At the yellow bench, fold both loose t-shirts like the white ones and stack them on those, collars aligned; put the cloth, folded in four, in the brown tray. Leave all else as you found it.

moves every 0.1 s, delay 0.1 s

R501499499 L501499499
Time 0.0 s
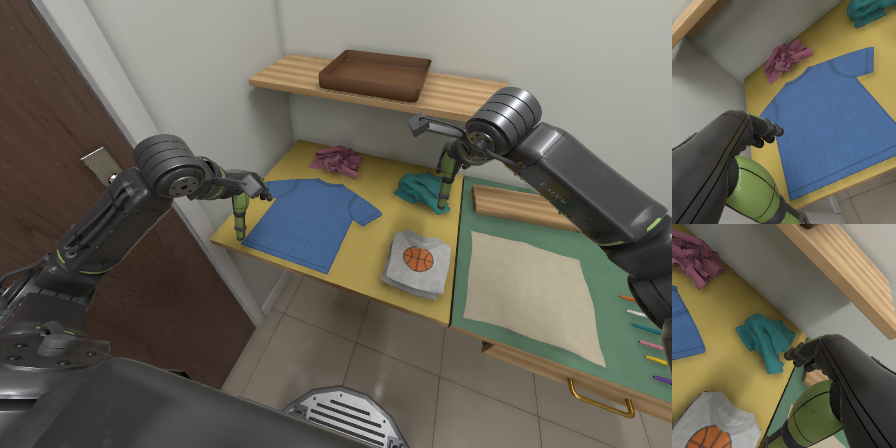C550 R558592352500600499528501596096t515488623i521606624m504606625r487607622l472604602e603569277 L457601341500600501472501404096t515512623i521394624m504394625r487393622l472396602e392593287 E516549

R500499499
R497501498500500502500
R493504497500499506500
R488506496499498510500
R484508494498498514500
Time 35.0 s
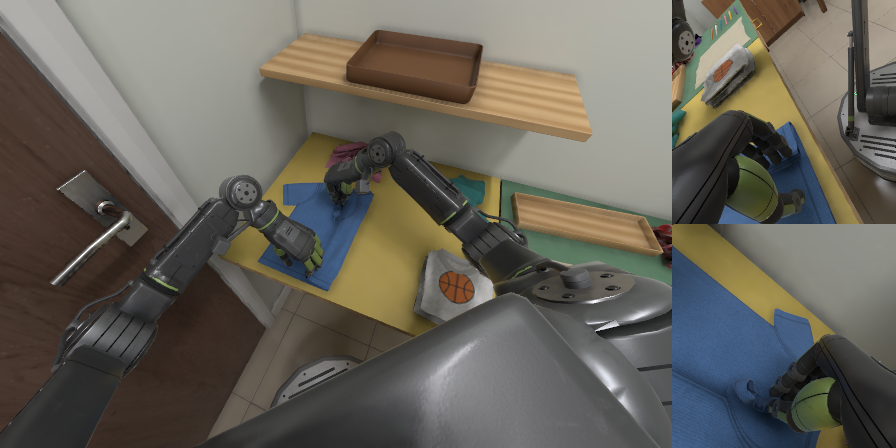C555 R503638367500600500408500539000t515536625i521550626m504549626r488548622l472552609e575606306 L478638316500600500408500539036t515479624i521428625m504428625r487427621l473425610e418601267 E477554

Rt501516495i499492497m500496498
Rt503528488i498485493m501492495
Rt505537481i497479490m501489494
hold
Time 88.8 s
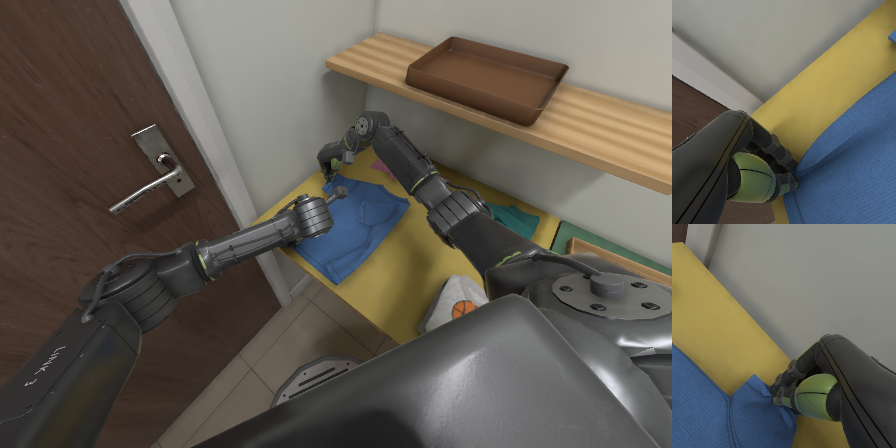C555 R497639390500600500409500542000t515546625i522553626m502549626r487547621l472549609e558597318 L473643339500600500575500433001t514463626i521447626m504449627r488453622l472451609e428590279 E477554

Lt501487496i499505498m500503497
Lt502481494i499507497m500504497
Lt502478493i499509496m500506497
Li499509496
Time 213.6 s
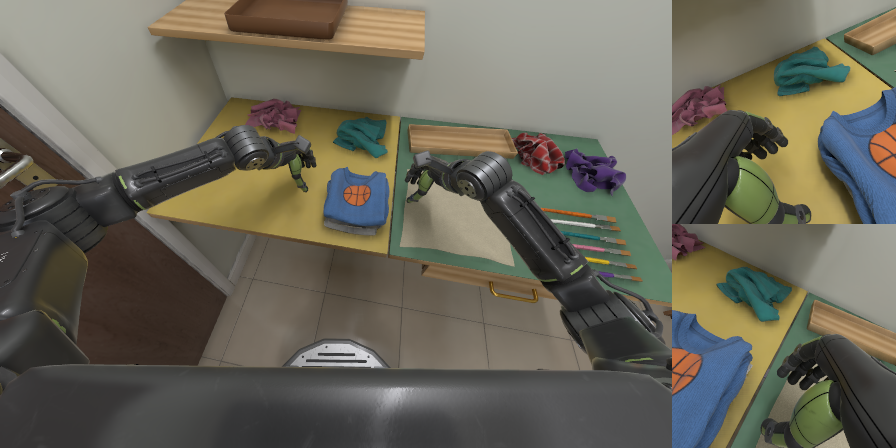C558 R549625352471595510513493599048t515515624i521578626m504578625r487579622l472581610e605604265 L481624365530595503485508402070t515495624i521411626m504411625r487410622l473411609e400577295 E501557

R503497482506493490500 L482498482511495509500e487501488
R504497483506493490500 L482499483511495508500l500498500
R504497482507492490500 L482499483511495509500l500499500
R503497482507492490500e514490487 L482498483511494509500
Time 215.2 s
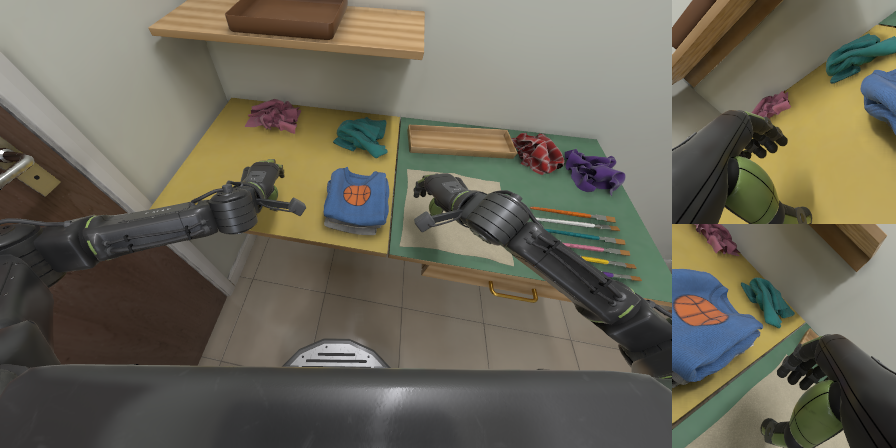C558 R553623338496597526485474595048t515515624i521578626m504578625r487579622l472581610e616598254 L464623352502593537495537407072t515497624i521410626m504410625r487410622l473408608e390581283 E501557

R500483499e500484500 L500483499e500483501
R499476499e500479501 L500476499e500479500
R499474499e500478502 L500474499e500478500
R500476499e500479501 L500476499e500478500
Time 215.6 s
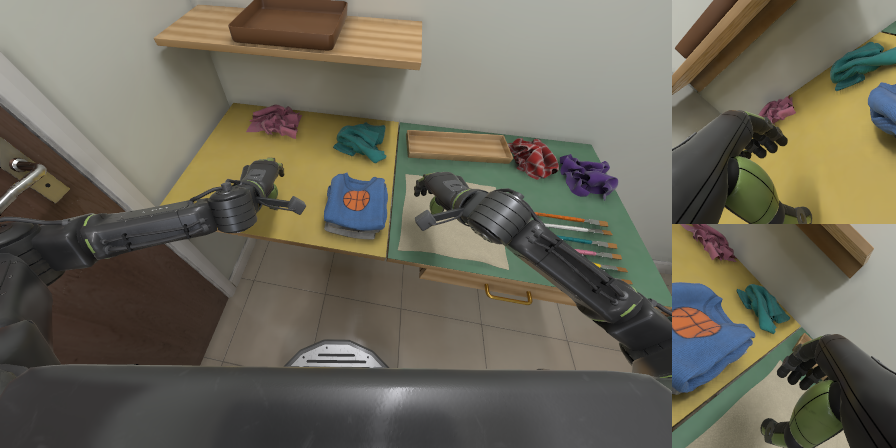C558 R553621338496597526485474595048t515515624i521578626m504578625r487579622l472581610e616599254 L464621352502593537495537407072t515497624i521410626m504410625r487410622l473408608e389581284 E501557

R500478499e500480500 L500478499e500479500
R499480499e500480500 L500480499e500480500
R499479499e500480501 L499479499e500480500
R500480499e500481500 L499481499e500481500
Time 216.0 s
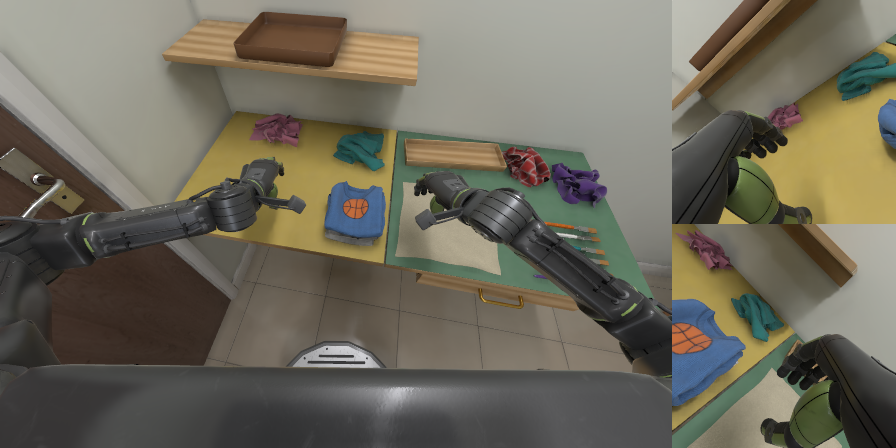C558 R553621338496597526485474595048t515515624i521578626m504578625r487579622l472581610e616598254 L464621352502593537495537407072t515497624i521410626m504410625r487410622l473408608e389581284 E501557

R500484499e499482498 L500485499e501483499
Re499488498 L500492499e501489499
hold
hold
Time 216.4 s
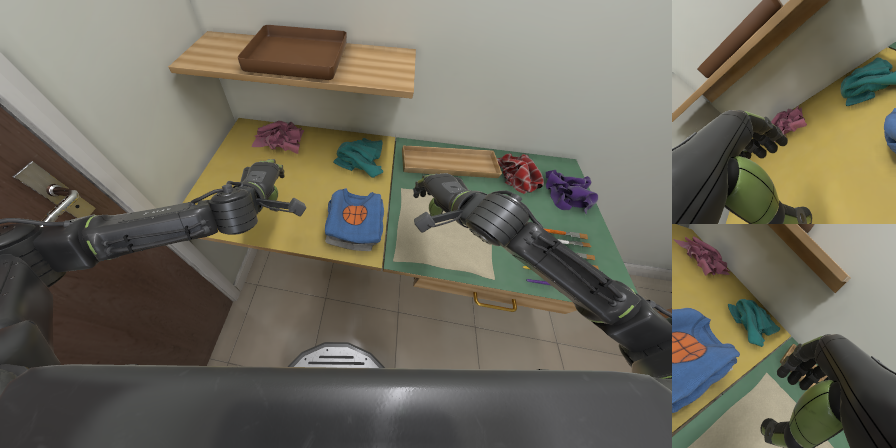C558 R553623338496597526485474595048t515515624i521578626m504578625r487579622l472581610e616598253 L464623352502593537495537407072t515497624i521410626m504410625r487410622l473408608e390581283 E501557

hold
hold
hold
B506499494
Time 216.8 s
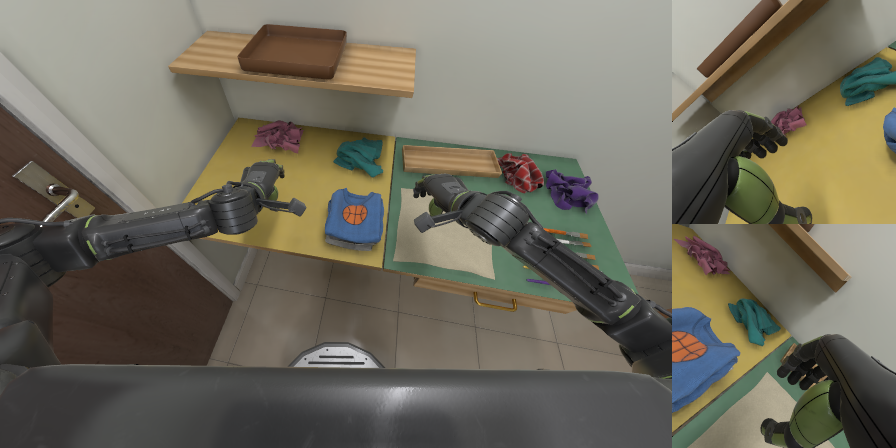C558 R553623338496597526485474595048t515515624i521578626m504578625r487579622l472581610e616598253 L464623352502593537495537407072t515497624i521410626m504410625r487410622l473408608e390581283 E501557

B517498484
B529497472
B539495463
L501502505 B546494456
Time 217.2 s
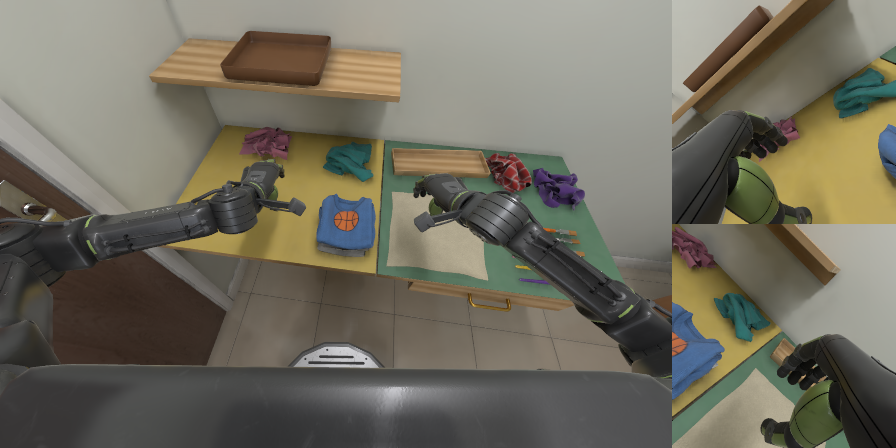C557 R553623339496596526485473595048t515515624i521578626m504578625r487579622l472581610e615598255 L464622353502593538495538408072t515497624i521410626m504410625r487410622l473408608e389581282 E501557

B549493454
B548493454
B543494458
B535495465
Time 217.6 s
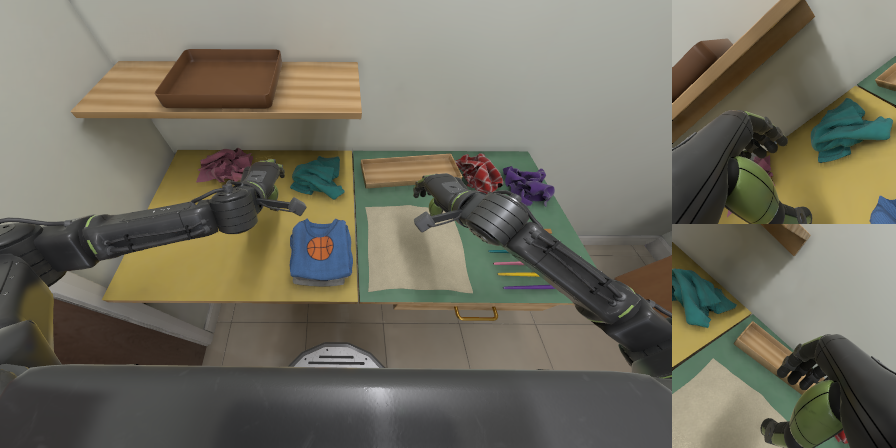C558 R553623338496597525485474596048t515515624i521578626m504578625r487579622l472581610e615597252 L464623352502593537495537407072t515497624i521410626m504410625r487410622l473408608e389580278 E501557

B525497476
B512499488
hold
hold
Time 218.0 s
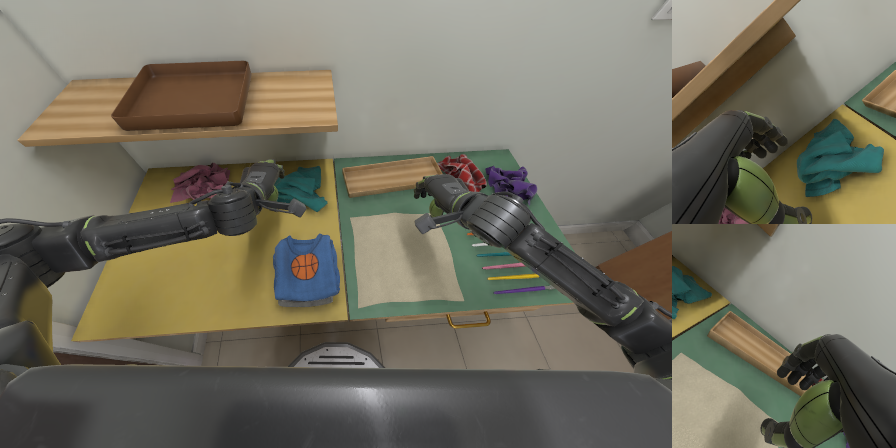C558 R553623337496597525485474596048t515515624i521578626m504578625r487579622l472581610e616597251 L464623351502593537495537407072t515497624i521410626m504410625r487410622l473408608e389580281 E501557

hold
R500500502
hold
hold
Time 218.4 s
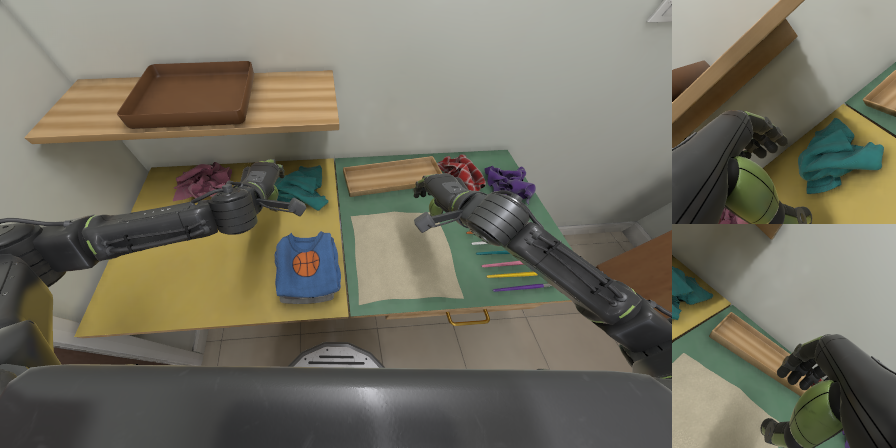C558 R553623338496597526485474595048t515515624i521578626m504578625r487579622l472581610e616598254 L464623353502593537495537407072t515497624i521410626m504410625r487410622l473408608e390581284 E501557

hold
hold
hold
hold
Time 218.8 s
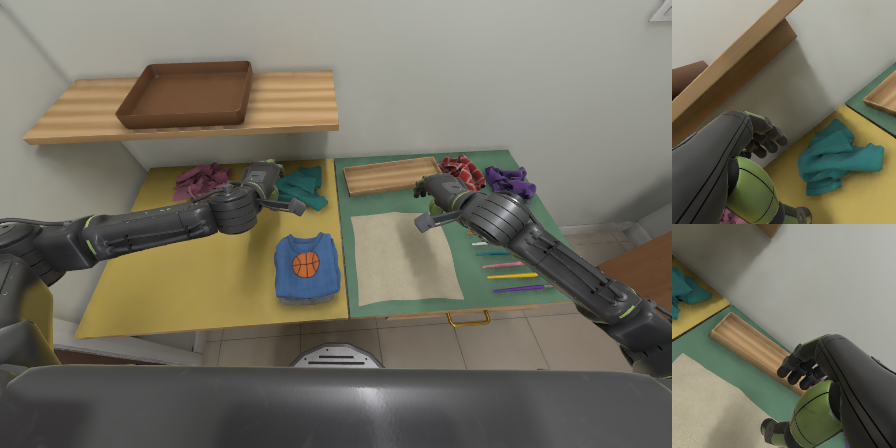C558 R553623338496597526485474595048t515515624i521578626m504578625r487579622l472581610e616597253 L464623352502593537495537407072t515497624i521410626m504410625r487410622l473408608e390580283 E501557

E511499
E534496
E559493
E573491
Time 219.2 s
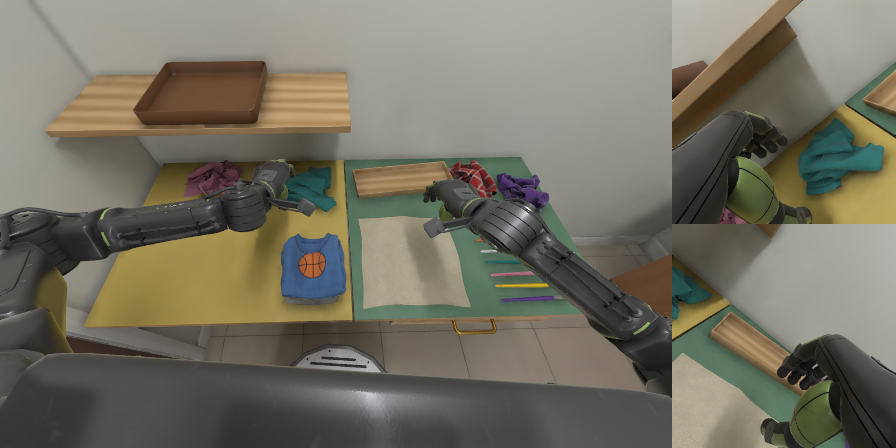C557 R561623333498597526493474596048t515515624i521578626m504578625r487579622l472581610e617598244 L474623355505593537487537408072t515497624i521410626m504410625r487410622l473408608e394581292 E505556

E564492
hold
hold
hold
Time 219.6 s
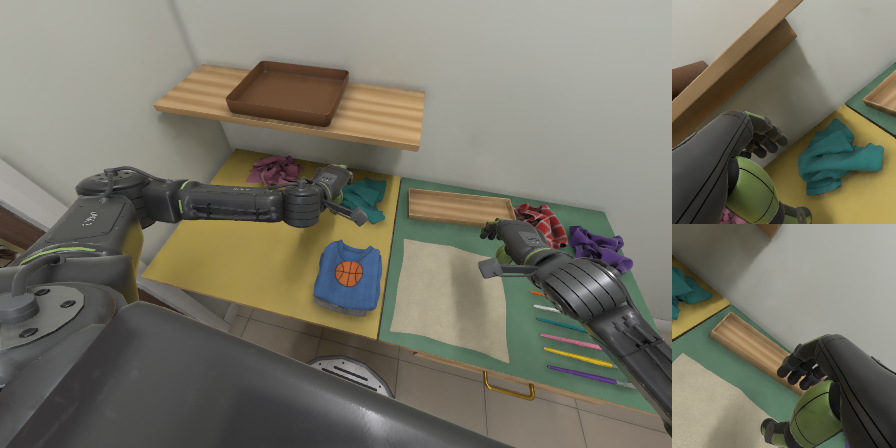C555 R585624315505597526517474595048t515515624i521578626m504578625r487579622l472581610e617598214 L506624357514593535465537414072t515497624i521410626m504410625r487410622l473408608e413581316 E519555

hold
hold
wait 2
L507508507501501500500
L514518515
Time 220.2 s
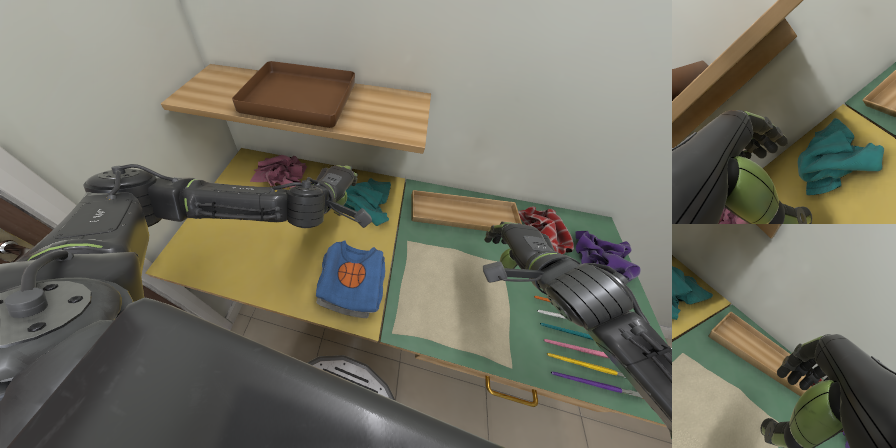C555 R586624314505597526518474595048t515515624i521578626m504578625r487579622l472581610e617598213 L507624357515593534464537415072t515497624i521410626m504410625r487410622l473408608e414581317 E520555

L516522518501501499500
L516521518502502499500
L516521517502502499500
L516520517502502499500e519509503
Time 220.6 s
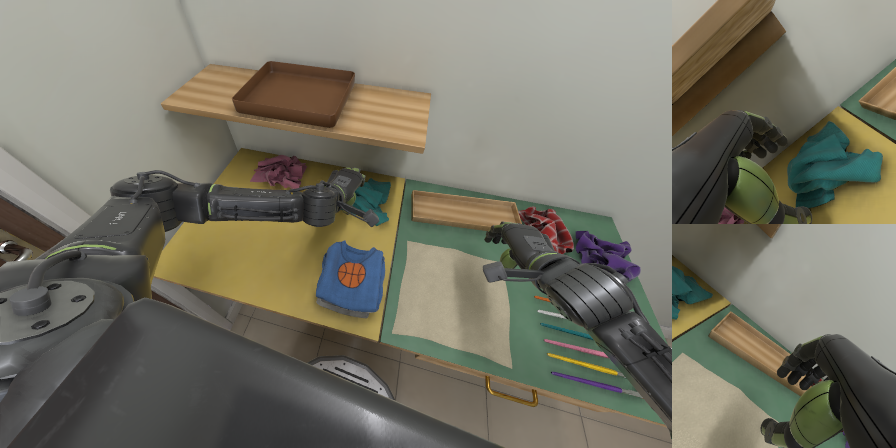C555 R586624314505597526518474595048t515515624i521578626m504578625r487579622l472581610e617598213 L514633364516592536462539416072t515497624i521410626m504410625r487410622l473408608e421586318 E520555

L515521517502502499500e520509503
L515520518e521509502
L516516518498501500500e523505504
L516511519495500502500e526498508
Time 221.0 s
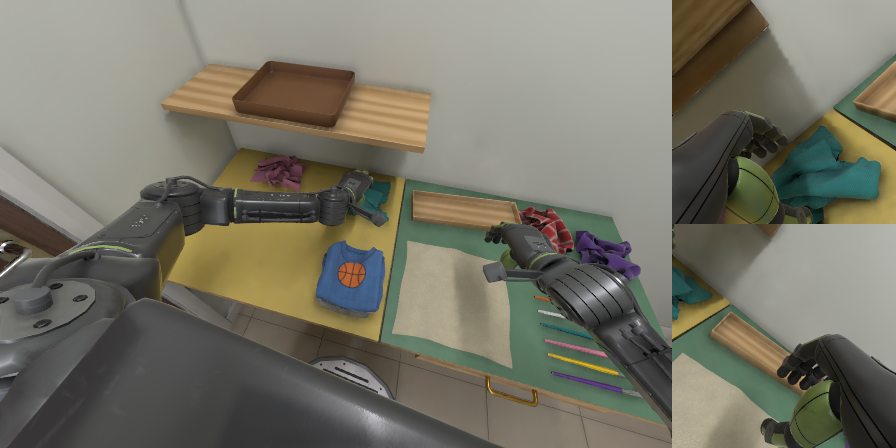C555 R586624314505597526518474595048t515515624i521578626m504578625r487579622l472581610e617598213 L522642373518591537460541418072t515497624i521410626m504410625r487410622l473408608e429590319 E520555

L516509519494500503500
L516509519494500503500
L515509519494500503500
L514508517494500503500
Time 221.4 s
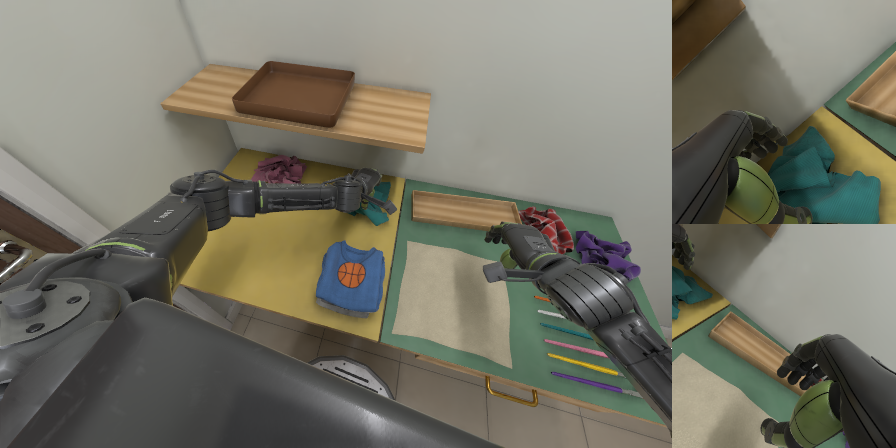C555 R586624314505597526518474595048t515515624i521578626m504578625r487579622l472581610e617598212 L529648381514595529459532415072t515497624i521410626m504410625r487410622l473408608e441589322 E520555

L509503510
hold
hold
hold
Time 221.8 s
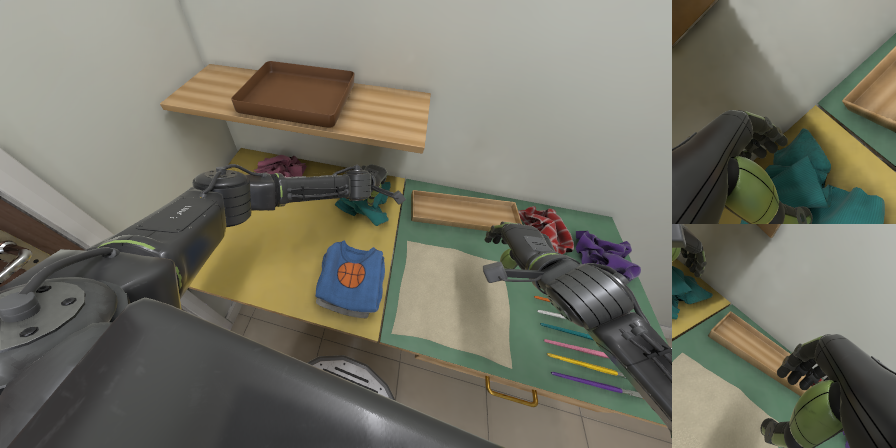C555 R586624313505597526518474595048t515515624i521578626m504578625r487579622l472581610e617598212 L533650386511597524458526413072t515497624i521410626m504410625r487410622l473408608e449588323 E520555

hold
hold
L499500500
hold
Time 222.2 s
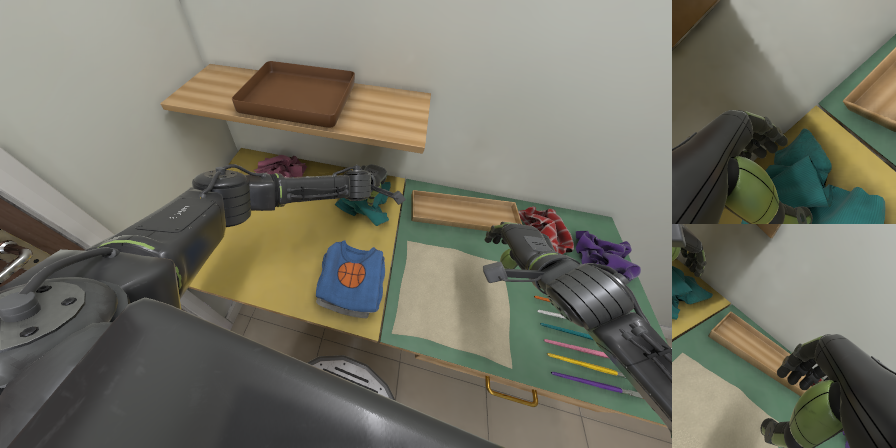C555 R586624313505597526518474595048t515515624i521578626m504578625r487579622l472581610e617598212 L533650386511596524458526413072t515497624i521410626m504410625r487410622l473408608e449588323 E520555

hold
hold
L499504500497500501500
L499509501495500502500
L500511501494500503500
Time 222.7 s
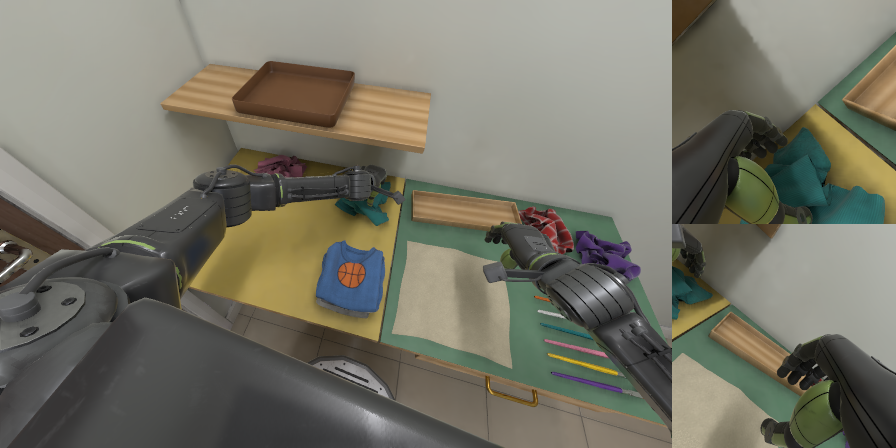C555 R586624313505597526518474595048t515515624i521578626m504578625r487579622l472581610e617598212 L533651386511597522458524413072t515497624i521410626m504410625r487410622l473408608e450588323 E520555

L500511501494500503500
L500511501495500502500
L499511501495500502500
L499511500494500503500
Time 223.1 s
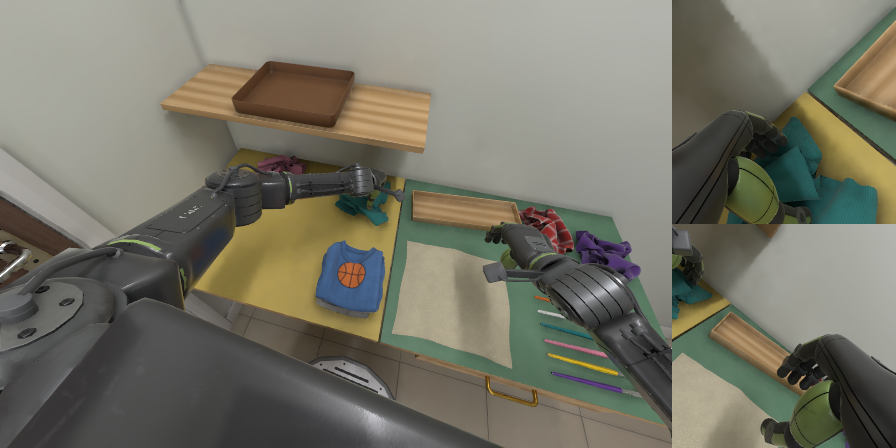C555 R586624313505597526518474595048t515515624i521578626m504578625r487579622l472581610e617598212 L533657386507599513457515411072t515497624i521410626m504410625r487410622l473408608e455588323 E520555

L500509501495500503500e516496500
L500505500
hold
hold
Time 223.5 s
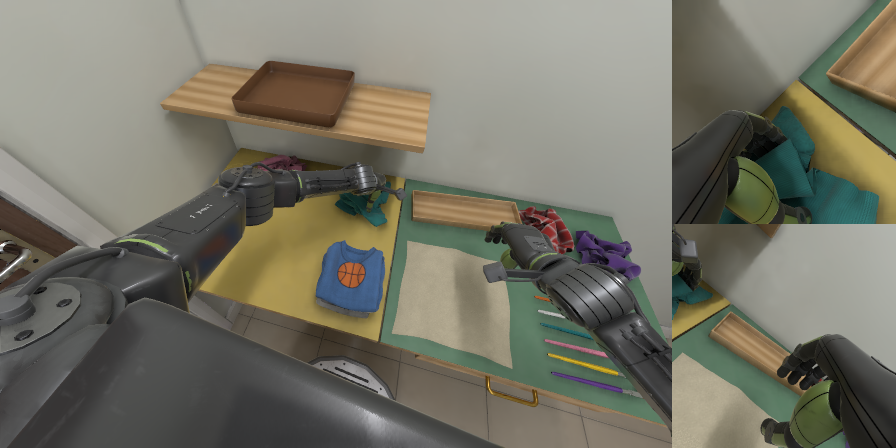C555 R586624313505597526518474595048t515515624i521578626m504578625r487579622l472581610e617598212 L533661387503600507456507410072t515497624i521410626m504410625r487410622l473408608e460587323 E520555

hold
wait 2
L499499498t500494500i500504500m500505500r500505500l500505501
L498499497
Lt500494500m500505500l499504500
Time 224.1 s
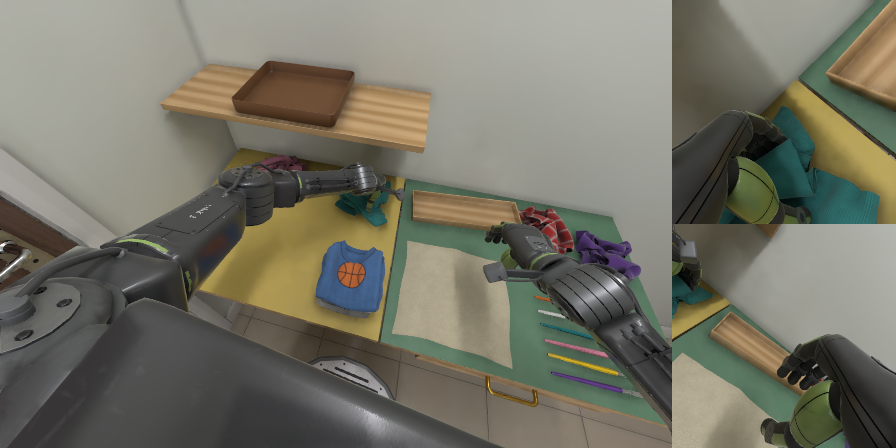C555 R586624313505597526518474595048t515515624i521578626m504578625r487579622l472581610e617598212 L533661387503600507456507410070t515496624i521411626m504411625r487410622l473410609e460587323 E520555

Lt500495500i500504500m500505500r500505500l499500499
Lt500495500i500504500m500505500r500505500l499498499
Lt500495500i500504500m500505500r500505500l499497498
Lt500496500i500504500m500505500r500505500l499497498
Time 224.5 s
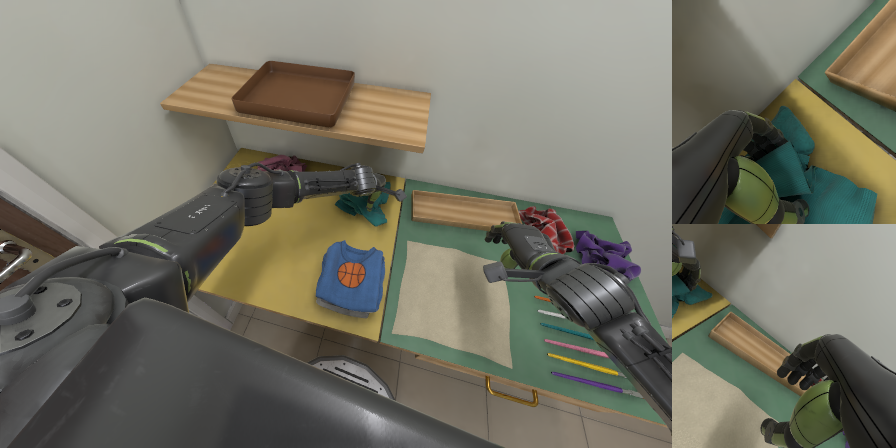C555 R586624313505597526518474595048t515515624i521578626m504578625r487579622l472581610e617598212 L533661386503600507456507410057t515489624i521416626m504418625r487417622l473418611e460587323 E520555

Lt500496500i500505500m500505500r500505500l499496498
Lt500496500i500505500m500505500r500505500l499492498
Lt500496500i500505500m500505500r500505500
Lt500496500i500506500m500505500r500506500
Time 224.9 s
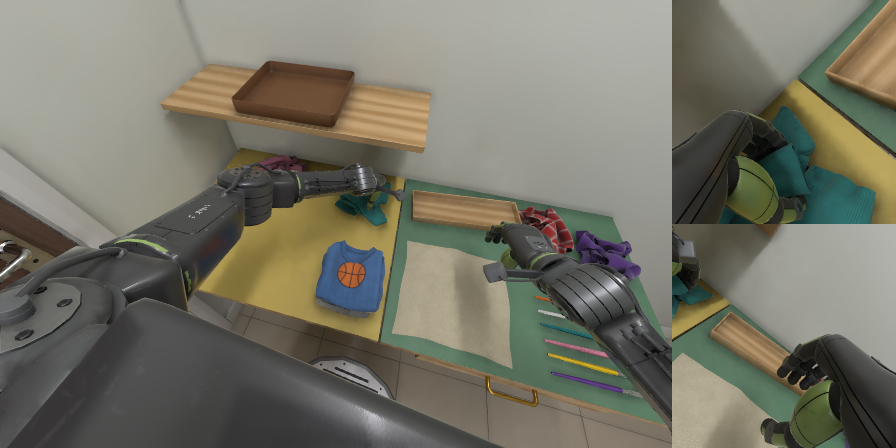C555 R586624313505597526518474595048t515515624i521578626m504578625r487579622l472581610e617598212 L533661386503600507456507410047t515484624i521421626m504424625r487423622l473416611e460587323 E520555

Lt500496500i500506500m500505500r500506500
Lt500496500i500506500m500505500r500506500
Lt500501500i500506500m500505500r500506500
Li500506500m500505500r500506500
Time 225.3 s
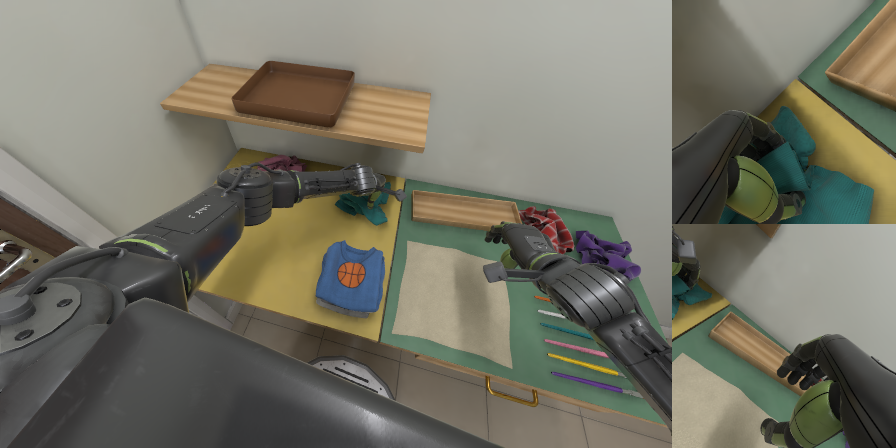C555 R586624313505597526518474595048t515515624i521578626m504578625r487579622l472581610e617598212 L533661386503600507456507410036t515480624i521428626m504430625r487430622l472410609e460587323 E520555

Li500506500m500505500r500506500
Li500506500m500505500r500506500
Li500506500m500505500r500506500
Li500506500m500505500r500506499
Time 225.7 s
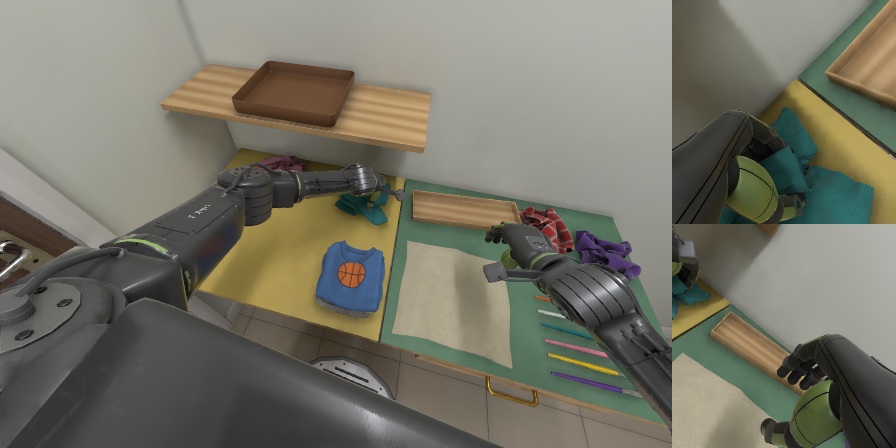C555 R586624313505597526518474595048t515515624i521578626m504578625r487579622l472581610e617598212 L533661386503600507456507410031t515482624i521436626m504436625r487436622l472410609e460587323 E520555

Li500506500m500505500r500506499
Li500507500m500506500r500506500
Li500507500m500506500r500505500
Li500507499m500506499r500505500
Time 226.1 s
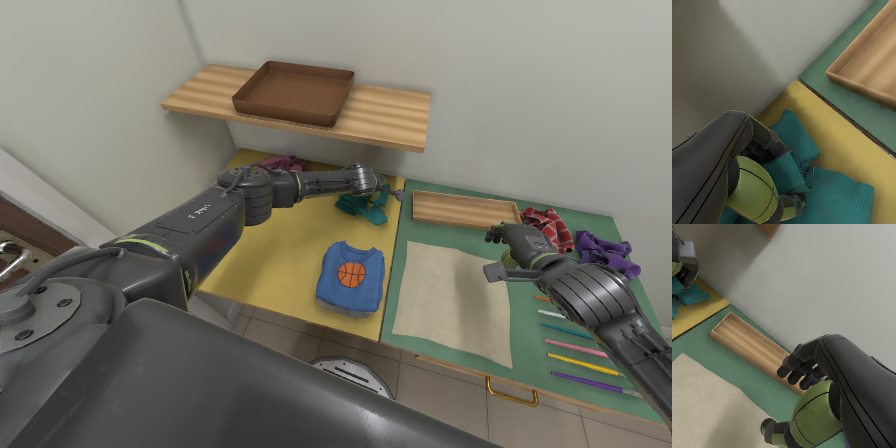C555 R586624313505597526518474595048t515515624i521578626m504578625r487579622l472581610e617598212 L533661386503600507456507410025t515482624i521443626m504442626r487443622l472410609e460587323 E520555

Li500507498m500506499r500506500
Li500506499m500506500r500506500
Lr500506500
Lt500497500i500501500
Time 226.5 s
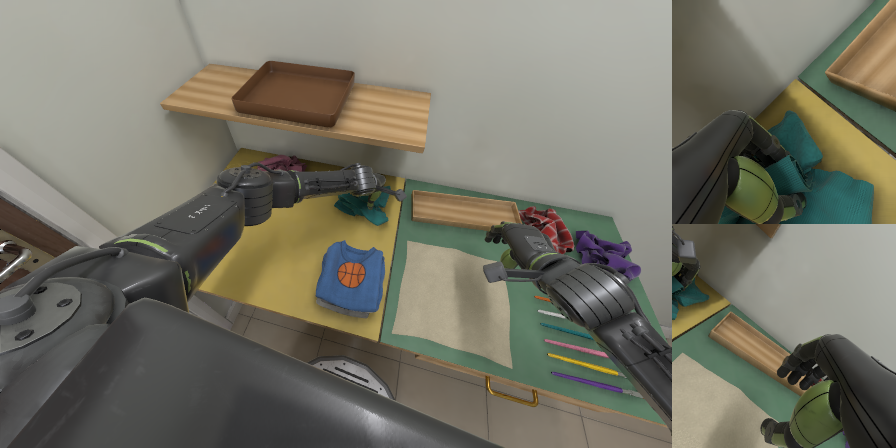C555 R586624313505597526518474595048t515515624i521578626m504578625r487579622l472581610e617598212 L533661386503600507456507410017t515483624i521451625m504449625r487450622l472410609e460587323 E520555

Lt500489499i500502499m500501499
Lt501482497i500505498m501503498
L497497499501500499500t501479496i499508497m501505498
L493492498504500498500
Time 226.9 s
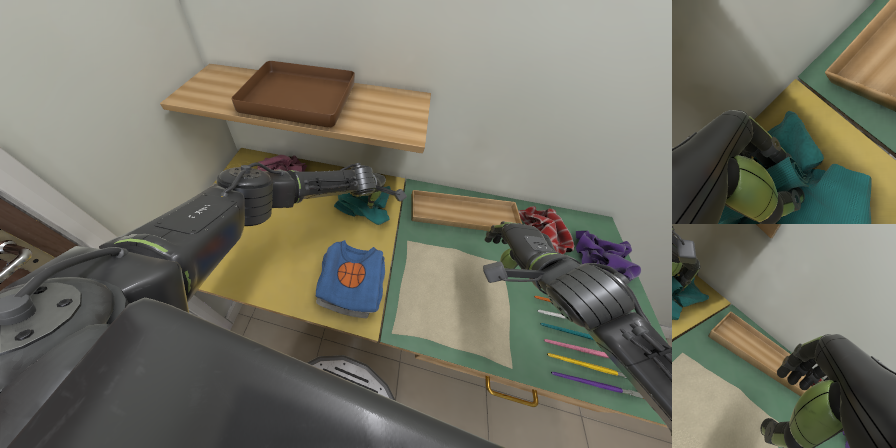C555 R586624313505597526518474595048t515515624i521578626m504578625r487579622l472581610e617598212 L533661386503600507456507410007t515475624i521454624m504452625r487453622l472410609e460587323 E520555

L490490498506500497500t501486497i499508497m500505498
L490489498507500496500t501485496i499509496m500506497
L491489498507500496500
L491489498507500496500t502484495
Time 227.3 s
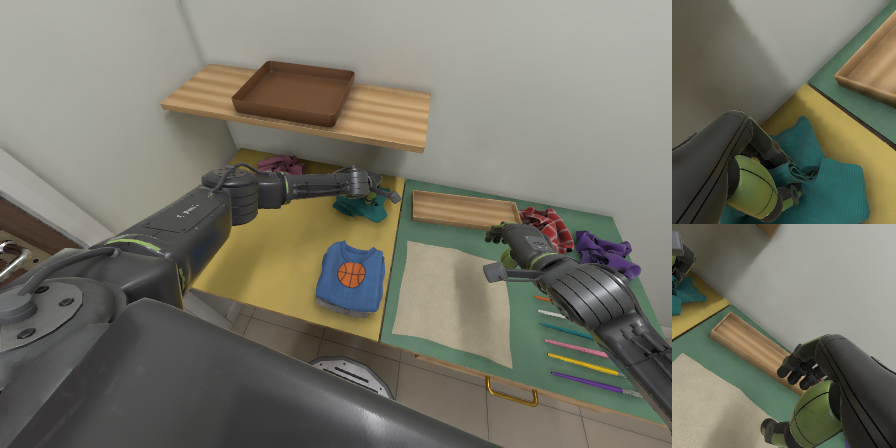C555 R586624313505597526518474595048t515515624i521578626m504578625r487579622l472581610e617598212 L530658386507599515457516411003t515472624i520454624m504453625r487453622l472410609e452587323 E520555

L491489498507500496500
L490489498508500497500
L492492498506500498500t502484496e489501498
Le496498500
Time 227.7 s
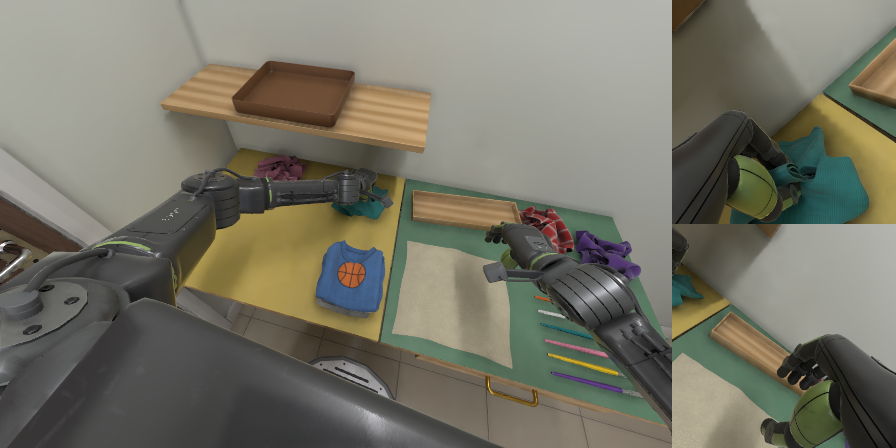C555 R586624313505597526518474595048t515515624i521578626m504578625r487579622l472581610e617598212 L526653386512596526458529414003t515471624i519454624m504453625r487453622l472410609e443589322 E520555

hold
hold
hold
hold
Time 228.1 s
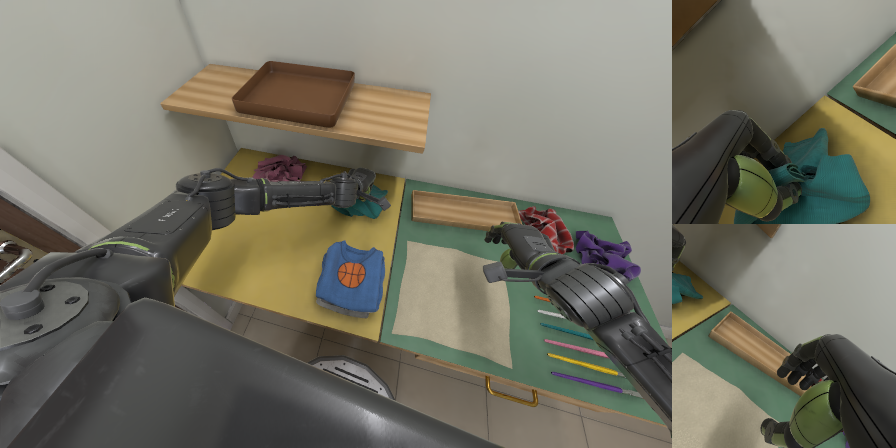C555 R586624313505597526518474595048t515515624i521578626m504578625r487579622l472581610e617598212 L526653386513595528458531414003t515471624i519454624m504453625r487453622l472410609e442589322 E520555

L499498499
hold
L493495498503500498500
L483490496507500496500
L476487494509500495500
L475485493510500495500
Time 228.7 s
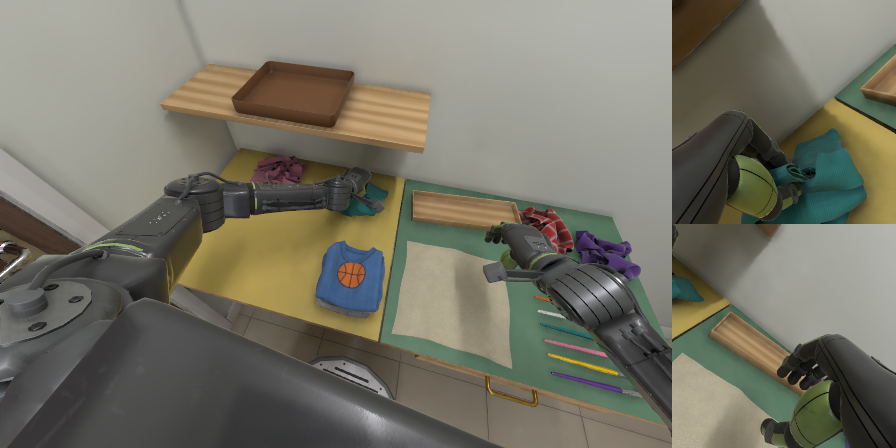C555 R586624313505597526518474595048t515515624i521578626m504578625r487579622l472581610e617598212 L521650385517593534460538417003t515471624i519454624m504453625r487453622l472410609e437590321 E520555

L476486494511500495500
L476486494511500495500e473503488
L476487493508500496500
L475490491
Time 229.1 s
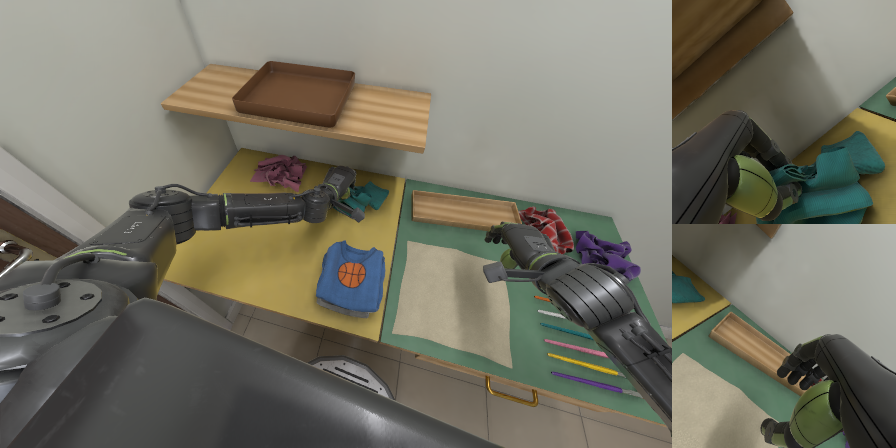C555 R586624314505597526518474595048t515515624i521578626m504578625r487579622l472581610e617598212 L511643383523585548463553424003t515471624i519453624m504453625r487453622l472410609e424592315 E520555

L475492490
L475491490
L475492490
L475492489
